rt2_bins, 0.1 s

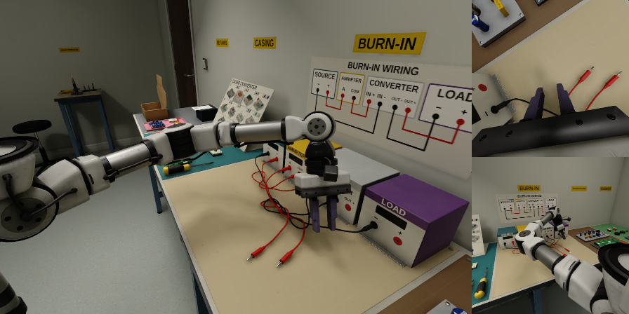R 738 -334 79, -19 -31 -93, -83 55 -1, 26. Base. Camera 307 -539 466, 58 69 -43, 76 -65 -2

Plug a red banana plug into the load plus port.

0 123 132 128 128 128 103 195 128 128 128
